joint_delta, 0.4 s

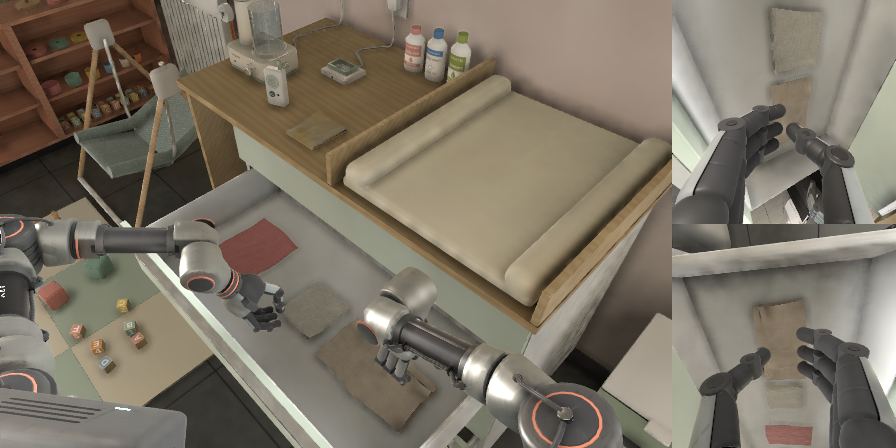R joints 96 7 -112 91 93 -69 -88, 596 10 722, 6 -1 -100, -99 16 -6, 30, tips 0 -25 145, 23 23 147, 0 23 147, -23 23 146. L joints 77 72 -93 113 -107 48 29, 523 307 721, 43 -26 -87, 85 -22 48, 3, tips 0 12 145, 23 -8 147, 0 -9 147, -23 -12 146. Torso joints 523. Base. Camera 123 -231 1639, 54 46 -71, 62 -78 -4

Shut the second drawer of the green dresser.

R526502508505527488494501t500500500i500500500m500500500r500500500 L445730481642477280408497t500494500i500503500m500505500r500507501 B500500500
